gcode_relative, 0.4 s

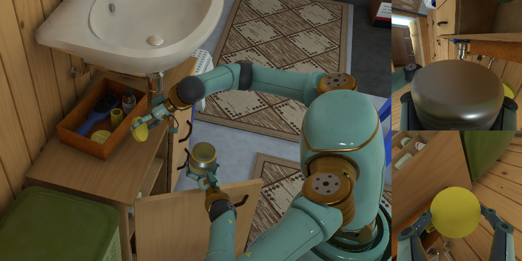R 576 21 377, 65 34 -67, 29 71 64, 56, tips 0 -35 96, 0 31 96. L 416 13 302, 55 -83 0, 83 55 0, 47, tips 0 30 95, 0 -27 95. Camera 283 780 1214, 13 -68 -72, -96 -26 7

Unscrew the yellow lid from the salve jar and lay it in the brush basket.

T1 G91 G1 X50.3 Y-8.0 Z-12.3 A28.6 B19.3 C-28.7 S40.9
T2 G91 G1 X0.0 Y0.0 Z0.0 A0.0 B0.0 C0.0 S31.8
